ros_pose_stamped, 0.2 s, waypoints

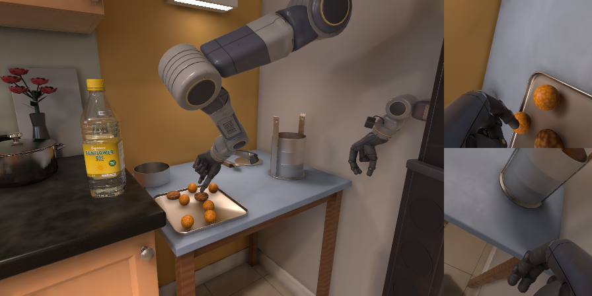R 258 -104 108, -16 -5 -99, 95 26 -17, 25, tips 15 26 124, 23 67 125, 6 67 125, -10 40 66, -21 39 59. L 353 435 59, -4 49 -87, -100 -2 3, 41, tips 15 -8 124, 15 -85 126, 6 -43 74, -10 -40 66, -21 -39 59. Base. Camera -450 499 403, 95 -16 -26, -17 -99 0
right_pose: {position: {x: 0.2581, y: -0.1042, z: 0.1075}, orientation: {x: -0.604, y: -0.792, z: 0.069, w: 0.048}}
right_gripper: {position: 0.0254}
right_thumb: {thumb_x: 0.0151, thumb_y: 0.0264, thumb_z: 0.1242}
right_index: {index_x: 0.0235, index_y: 0.0665, index_z: 0.1252}
right_middle: {middle_x: 0.0058, middle_y: 0.0671, middle_z: 0.1252}
right_ring: {ring_x: -0.0103, ring_y: 0.0404, ring_z: 0.0659}
right_little: {little_x: -0.0213, little_y: 0.0387, little_z: 0.0593}
left_pose: {position: {x: 0.3527, y: 0.4351, z: 0.0589}, orientation: {x: -0.687, y: 0.680, z: 0.192, w: 0.168}}
left_gripper: {position: 0.0408}
left_thumb: {thumb_x: 0.0150, thumb_y: -0.0083, thumb_z: 0.1242}
left_index: {index_x: 0.0152, index_y: -0.0848, index_z: 0.1256}
left_middle: {middle_x: 0.0061, middle_y: -0.0433, middle_z: 0.0739}
left_ring: {ring_x: -0.0096, ring_y: -0.0401, ring_z: 0.0657}
left_little: {little_x: -0.0211, little_y: -0.0391, little_z: 0.0594}
base: {forward: 0.0000, left: 0.0000, turn_left: 0.000}

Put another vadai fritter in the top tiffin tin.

right_pose: {position: {x: 0.2585, y: -0.1047, z: 0.1074}, orientation: {x: -0.604, y: -0.792, z: 0.071, w: 0.049}}
right_gripper: {position: 0.0260}
right_thumb: {thumb_x: 0.0151, thumb_y: 0.0262, thumb_z: 0.1239}
right_index: {index_x: 0.0235, index_y: 0.0682, index_z: 0.1250}
right_middle: {middle_x: 0.0057, middle_y: 0.0676, middle_z: 0.1253}
right_ring: {ring_x: -0.0104, ring_y: 0.0405, ring_z: 0.0654}
right_little: {little_x: -0.0209, little_y: 0.0387, little_z: 0.0593}
left_pose: {position: {x: 0.3509, y: 0.4358, z: 0.0260}, orientation: {x: -0.687, y: 0.680, z: 0.192, w: 0.168}}
left_gripper: {position: 0.0332}
left_thumb: {thumb_x: 0.0150, thumb_y: -0.0133, thumb_z: 0.1242}
left_index: {index_x: 0.0152, index_y: -0.0808, index_z: 0.1256}
left_middle: {middle_x: 0.0061, middle_y: -0.0433, middle_z: 0.0740}
left_ring: {ring_x: -0.0096, ring_y: -0.0401, ring_z: 0.0656}
left_little: {little_x: -0.0208, little_y: -0.0391, little_z: 0.0594}
base: {forward: 0.0004, left: 0.0010, turn_left: 0.000}
